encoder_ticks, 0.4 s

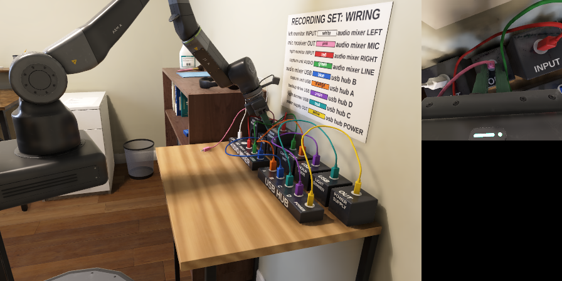R joints 0 61 75 -36 25 64, 743 -114 848, 39 -25 -89, -55 -83 0, 11. Torso joints 478. Base. Camera 20 -835 1153, 52 79 -34, 84 -55 0
2053,2740,2898,1633,2333,2776,11,478,0,0,2048

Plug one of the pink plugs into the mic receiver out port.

2055,2756,2895,1625,2323,2785,0,478,0,0,2048
